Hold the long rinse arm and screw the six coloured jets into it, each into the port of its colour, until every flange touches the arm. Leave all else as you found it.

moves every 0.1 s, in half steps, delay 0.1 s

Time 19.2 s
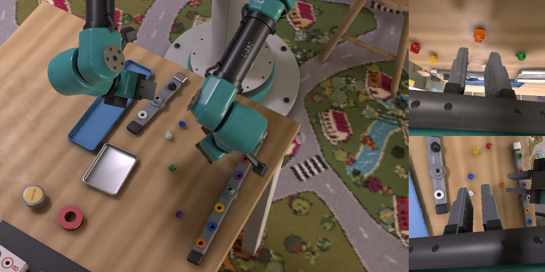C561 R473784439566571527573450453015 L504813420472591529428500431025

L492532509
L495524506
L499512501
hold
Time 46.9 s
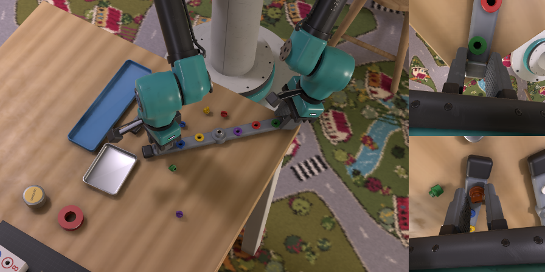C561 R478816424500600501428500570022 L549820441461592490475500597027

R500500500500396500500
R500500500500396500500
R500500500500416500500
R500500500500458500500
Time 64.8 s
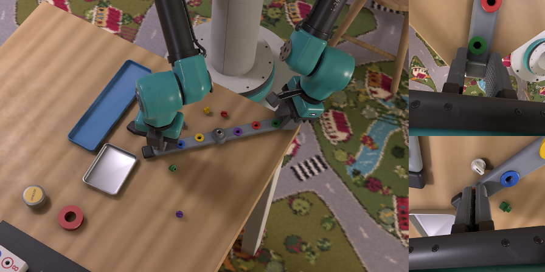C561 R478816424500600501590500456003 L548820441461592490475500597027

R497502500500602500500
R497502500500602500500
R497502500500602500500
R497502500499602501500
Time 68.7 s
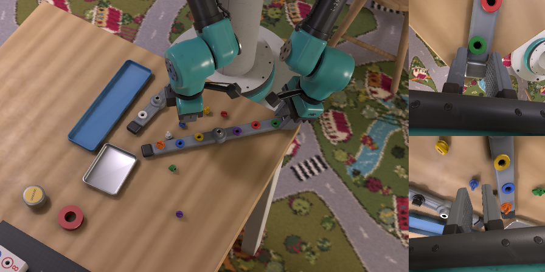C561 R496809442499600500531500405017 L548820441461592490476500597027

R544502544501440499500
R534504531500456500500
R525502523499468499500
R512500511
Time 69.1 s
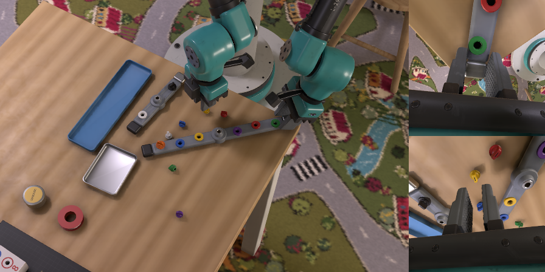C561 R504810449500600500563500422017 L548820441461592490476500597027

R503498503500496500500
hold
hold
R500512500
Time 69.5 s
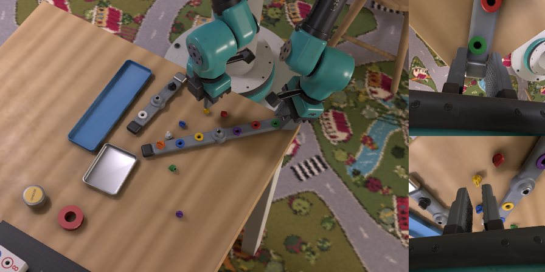C561 R504809450500600500564500423017 L548820441461592490476500597027

R500526500
R499536499501498499500
R497536500
R499532501
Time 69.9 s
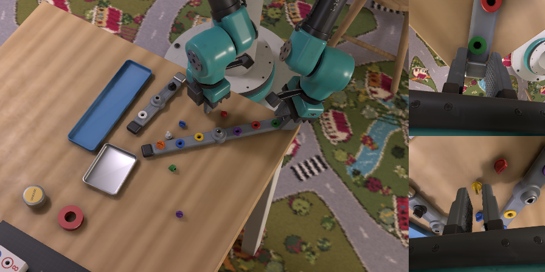C561 R504817450500600500565500424017 L548820441461592490476500597027

R500524500
R500512500
R500504500
hold
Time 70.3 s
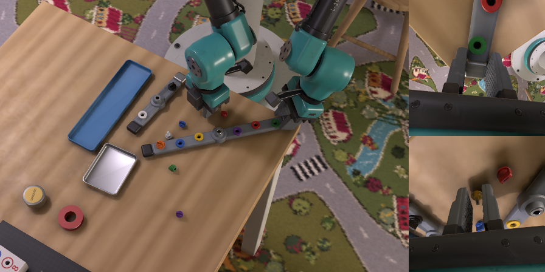C561 R504819450500600500565500424017 L548820441461592490476500597027

R500500500500500500483
hold
hold
hold
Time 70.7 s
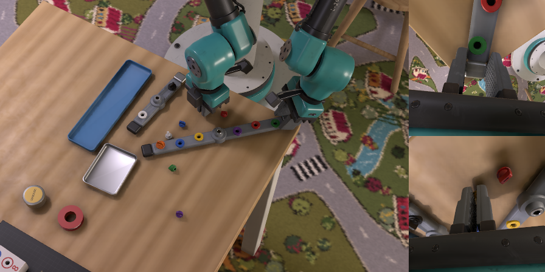C561 R504819450500600500565500424004 L548820441461592490476500597027

hold
hold
R500482500
R499464499500496500500
R498450493499482501500
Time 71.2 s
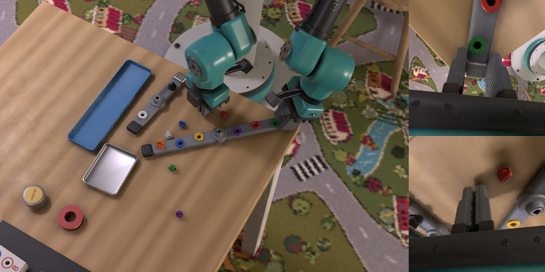C561 R504817450500600500565500424003 L548820441461592490476500597027

R498448487499464501500
R496462480499438501500
R493482475500418500500
R493496472501410501500
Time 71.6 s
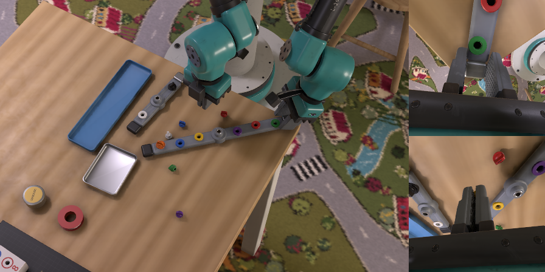C561 R503808446500600499587500452003 L548820441461592490476500597027

R495498470500408503500
R495498470500408503500
R493496472501408501500
R493496472500408500500
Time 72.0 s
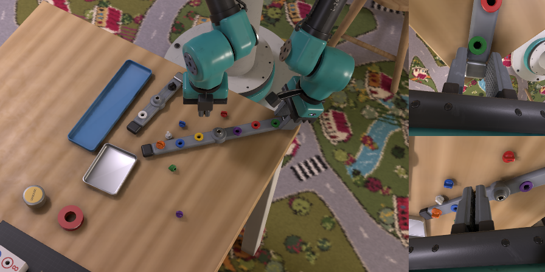C561 R502807440499600500598501519003 L548820441461592490476500597027

R493498472500410500500
R493498472500412500500
R493498475500418500500
R495498479500428500500
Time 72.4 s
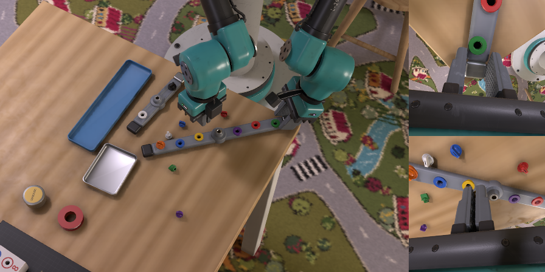C561 R501806434500600500565500576003 L548820441461592490476500597027

R498498482500442500500
R498498487500458500500
R498498490500470500500
R498500496500484500500
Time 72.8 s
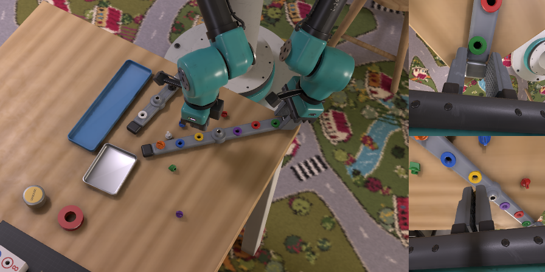C561 R500806431500600500531500595003 L548820441461592490476500597027

hold
R500500500
hold
R500502500
R500516500500498500500
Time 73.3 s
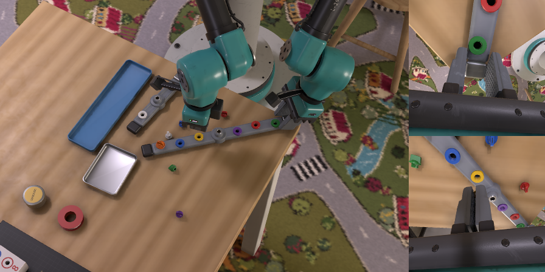C561 R500806430500600500526500596003 L548820441461592490476500597027

R500532500
R500538500500498500500
R500534500
R500526500
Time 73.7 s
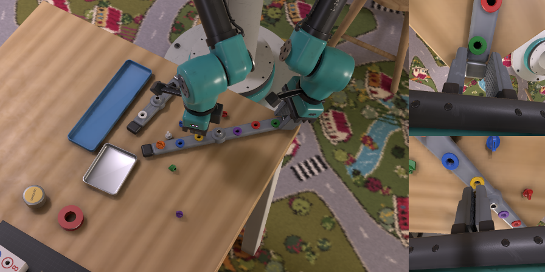C561 R500813430500600500525500597003 L548820441461592490476500597027

R500520500500506500500
R500510500500544500500
R500502500500584500500
R500502500500600500500
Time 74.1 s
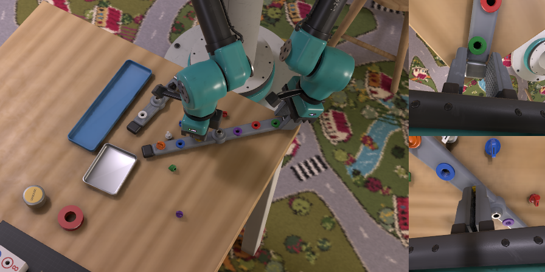C561 R500816430500600500546500589003 L548820441461592490476500597027

R500502500500604500500
R500502500500604500500
R500502500499604499500
R500502500499604499500
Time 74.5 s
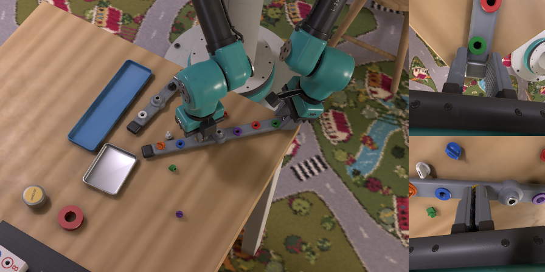C561 R500816430500600500595500530003 L548820441461592490476500597027

R500502500500606500500
R500502500500606500500
R500502500500604500500
R499502499500606500500
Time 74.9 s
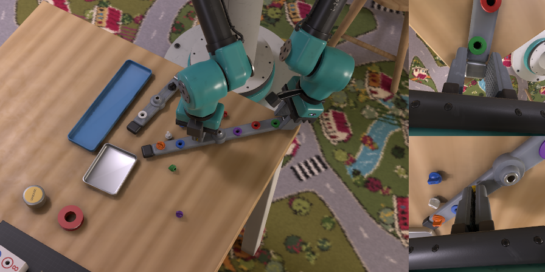C561 R500816430500600500588500453003 L548820441461592490476500597027

R497502500500606500500
R497502500499606499500
R497502500500606500500
R499502499500606500500
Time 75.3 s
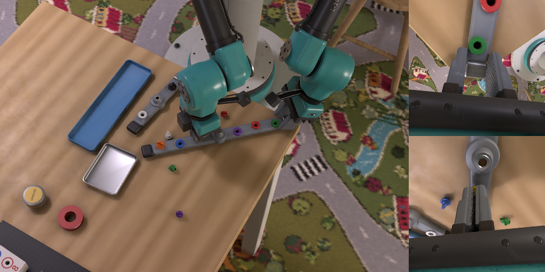C561 R500816430501600500527500404003 L548820441461592490476500597027

R500502500500604500500
R499502501500604500500
R499502501500604500500
R499502499501594501519
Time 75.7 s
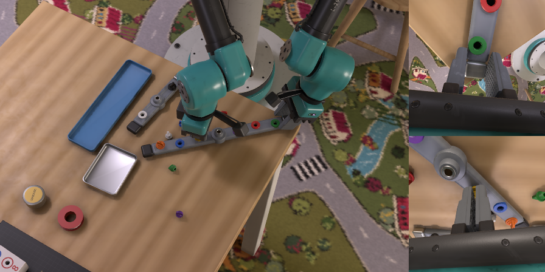C561 R500816430501600500450500413003 L548820441461591490476500597027

R500502500501558501500
R500502500500512500500
R500500500499454501500
R500498500499412501500
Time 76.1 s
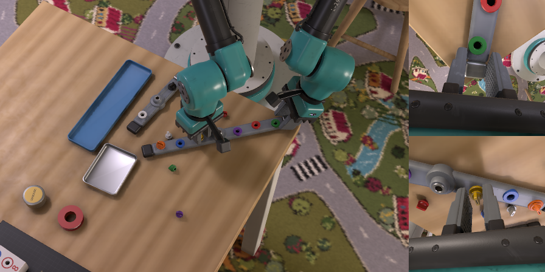C561 R500816430500600500428500431022 L548820441461592490476500597027

R500498500500398500500
R500500500500394500500
R500502500500396500500
R500500500500396500500
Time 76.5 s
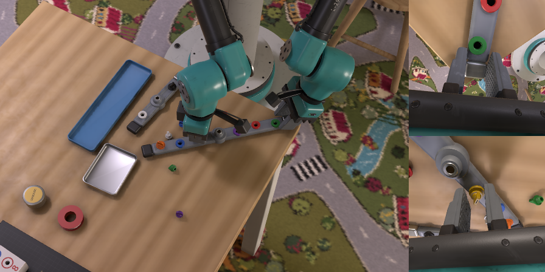C561 R500816430500600500496500400022 L548820441461592490476500597027

R499500499500394500500
R500500500500396500500
R500500500501396501500
R500500500501394501500
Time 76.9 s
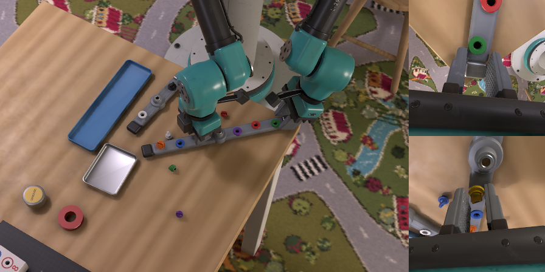C561 R500816430500600500568500427022 L548820441461592490476500597027

R500500500500394500500
R500500500500394500500
R500500500500394500500
R500500500500394500500
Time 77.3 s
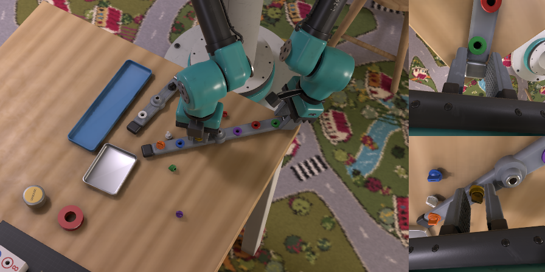C561 R500816430500600500600500509022 L548820441461592490476500597027

R500500500500396500500
R500500500500394500500
R500500500500394500500
R500500500499396501500
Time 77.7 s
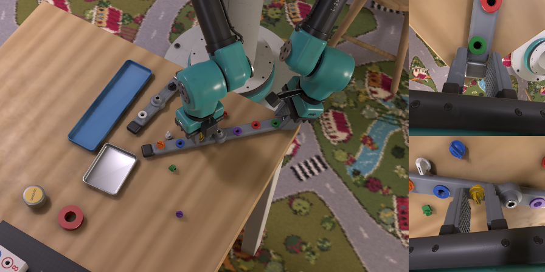C561 R500816430500600500563500577022 L548820441461592490476500597027

R500500500499396501500
R500500500500396500500
R500500500500396500500
R500500500500394500500
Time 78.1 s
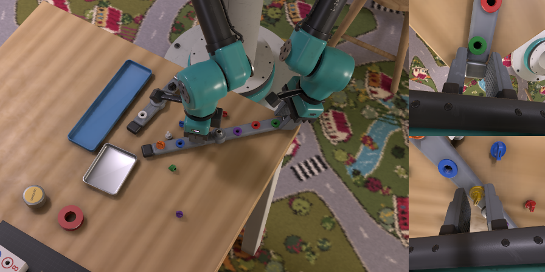C561 R500816430500600500499500600022 L548820441461592490476500597027

R500498500500394500500
R500500500500396500500
R500500500500394500500
R500500500500396500500
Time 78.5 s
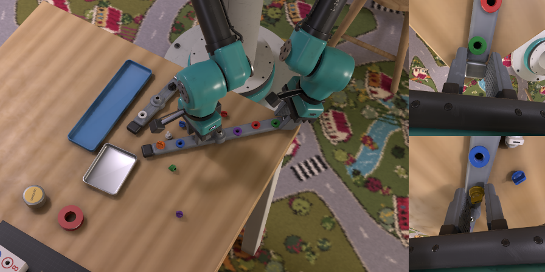C561 R500816430500600500428500570022 L548820441461592490476500597027

R500500500499394501500
R500500500499396501500
R500500500500396500500
R500500500500426500500
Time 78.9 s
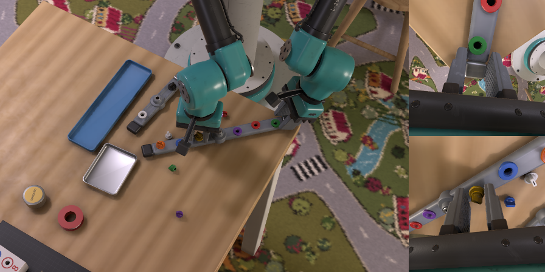C561 R500816430500600500401500487022 L548820441461592490476500597027

R500500500500470500500
R500500500500494500500
hold
R500500500500500500478
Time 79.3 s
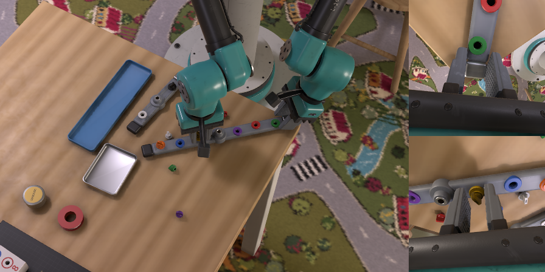C561 R500816430500600500404500474022 L548820441461592490476500597027

hold
hold
hold
R500502500500502500500
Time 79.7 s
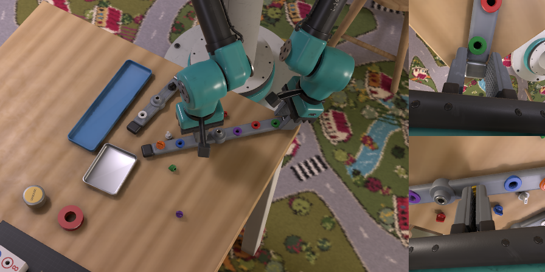C561 R500816430500600500404500474003 L548820441461592490476500597027

R500502500500532500500
R500502500500574500500
R500502500500598500500
R500502500500604500500
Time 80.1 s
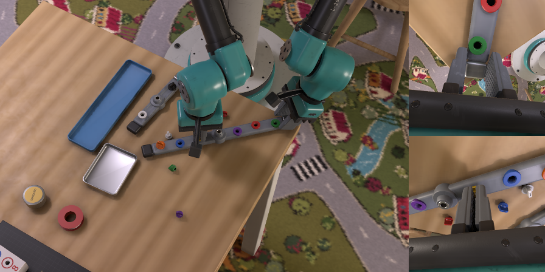C561 R500816430500600500400500510003 L548820441461592490476500597027

R500502500500608500500
R500502500500606500500
R500502500500606500500
R500502500501606499500
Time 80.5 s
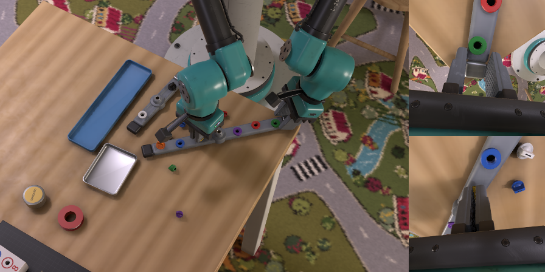C561 R500816430500600500438500579003 L548820441461592490476500597027

R500502500501604499500
R500502500500604500500
R500502500500604500500
R500502500500606500500
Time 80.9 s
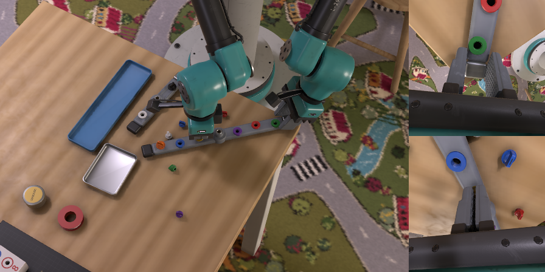C561 R500816430500600500512500599003 L548820441461592490476500597027

R500502500500606500500
R500502500500604500500
R500502500499604499500
R500502500499606499500
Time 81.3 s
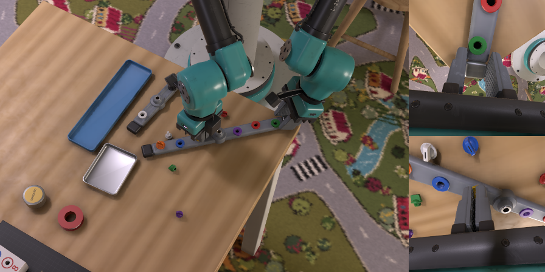C561 R500816430500600500579500561003 L548820441461592490476500597027

R500502500500606500500
R500502500500604500500
R500502500500604500500
R500502500500606500500
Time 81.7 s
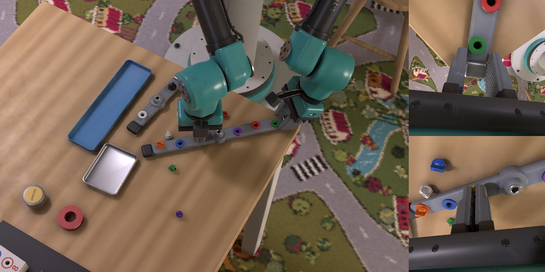C561 R500816430500600500599500485003 L548820441461592490476500597027

R500502500500604500500
R500502500499606499500
R500502500499604499500
R500502500500606500500
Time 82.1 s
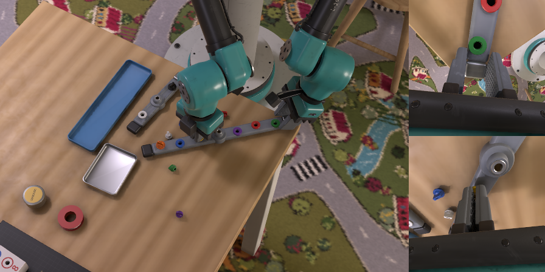C561 R500816430500600500559500419003 L548820441461592490476500597027

R500502500500604500500
R500502500500606500500
R500502500500606500500
R500502500500606500500
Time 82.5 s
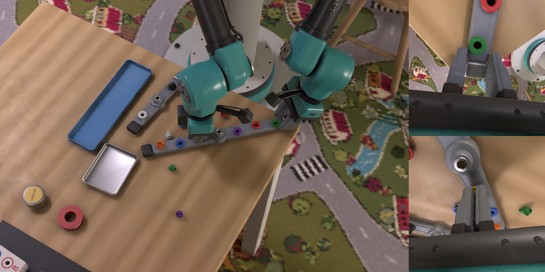C561 R500816430500600500484500401003 L548820441461592490476500597027

R500502500500606500500
R500502500500590500519
R500502500500550500500
R500502500500500500500
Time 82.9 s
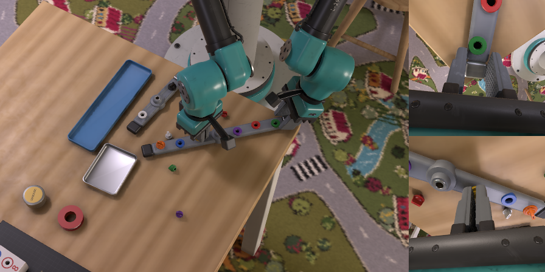C561 R500816430500600500423500436017 L548820441461592490476500597027

R499500499500446500500
R499498499500408500500
R500500500500394500500
R500500500500396500500
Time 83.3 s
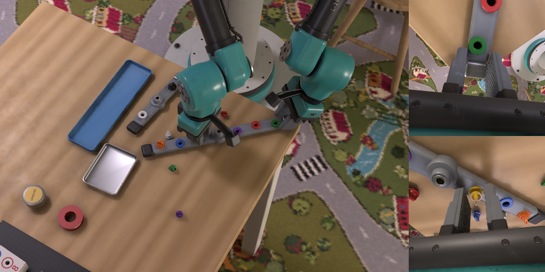C561 R500816430500600500461500408022 L548820441461592490476500597027

R500500500500396500500
R500498500500396500500
R500498500500394500500
R500500500500394500500
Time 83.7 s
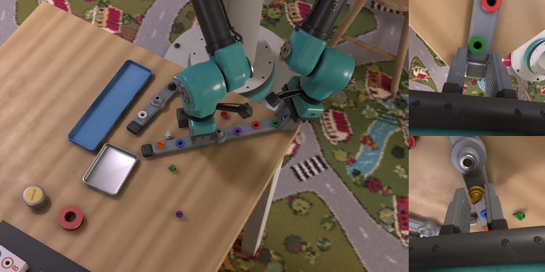C561 R500816430500600500547500412022 L548820441461592490476500597027

R500500500500394500500
R500500500500394500500
R500500500500394500500
R500500500500396500500
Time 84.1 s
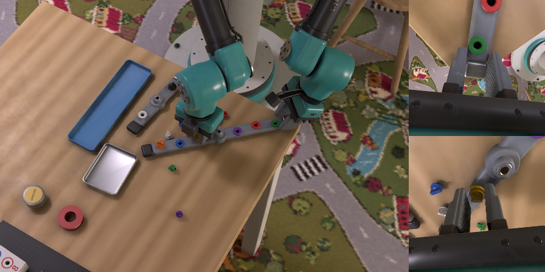C561 R500816430500600500593500463022 L548820441461592490476500597027

R500500500500396500500
R500500500499396501500
R500500500499396501500
R500500500500394500500
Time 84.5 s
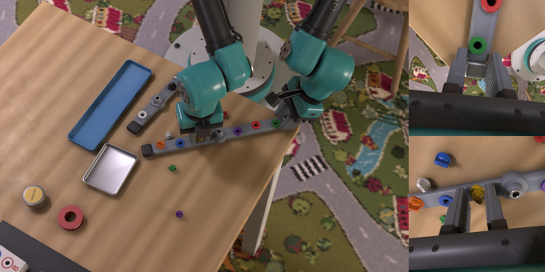C561 R500816430500600500592500540022 L548820441461592490476500597027

R500500500500394500500
R500500500500394500500
R500498500500396500500
R500500500500396500500
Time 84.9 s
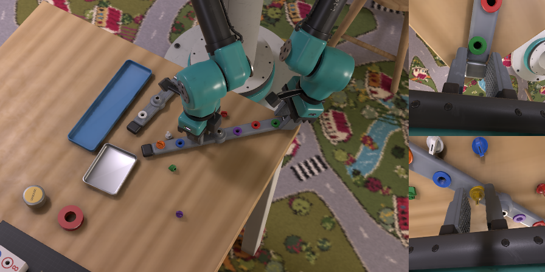C561 R500816430500600500535500594022 L548820441461592490476500597027

R500500500500394500500
R500500500499394501500
R500500500499394501500
R500500500500394500500
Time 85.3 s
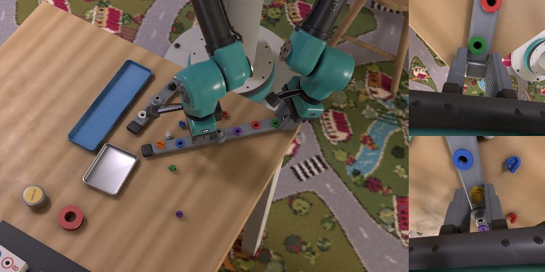C561 R500816430500600500449500586022 L548820441461592490476500597027

R500500500500394500500
R500500500500394500500
R500500500500396500500
R500500500499396501500
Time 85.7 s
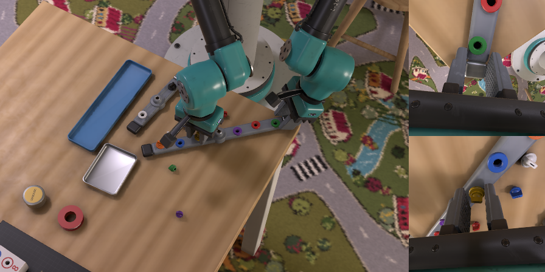C561 R500816430500600500406500533022 L548820441461592490476500597027

R500500500499400501500
R500498500500434500500
R500500500500476500500
R500500500
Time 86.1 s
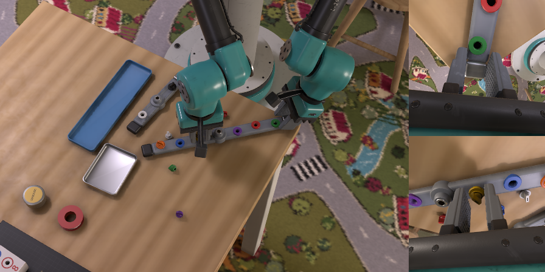C561 R500816430500600500403500475022 L548820441461592490476500597027

R500500500500500500500
hold
R500500500500500500478
hold
hold
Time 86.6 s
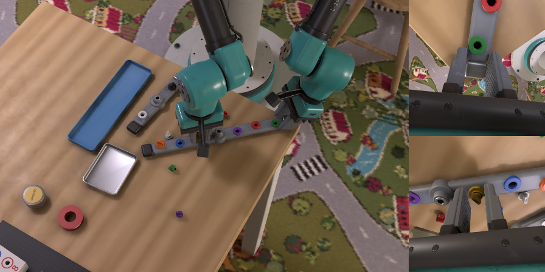C561 R500816430500600500403500474014 L548820441461592490476500597027

hold
hold
hold
R500500500500506500500
